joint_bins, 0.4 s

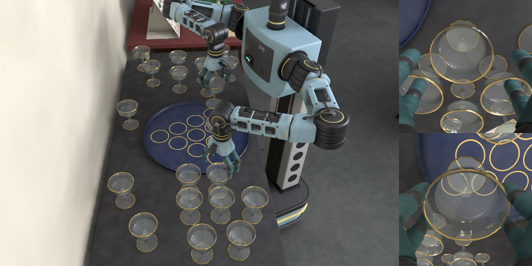R joints 101 32 -84 135 105 -91 95, 269 -54 221, 0 0 -100, 99 16 0, 68, tips 19 -41 131, 19 43 131, -19 44 131, -19 -45 131. L joints 106 71 -109 119 93 -84 -19, 410 285 149, 0 0 -100, -41 91 0, 91, tips 19 54 131, 19 -54 131, -19 -53 131, -19 54 131. Torso joints 608. Base. Camera 803 1015 1080, -29 -67 -69, -91 41 -1

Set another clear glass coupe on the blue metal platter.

120 123 115 127 111 135 130 121 128 127 128 128 129 129 128 129 129 128 128 128 124 125 126 126 125 133 130 208 128 128 128 128 128 128 128 128 128 128 128 128 128 128 128 128
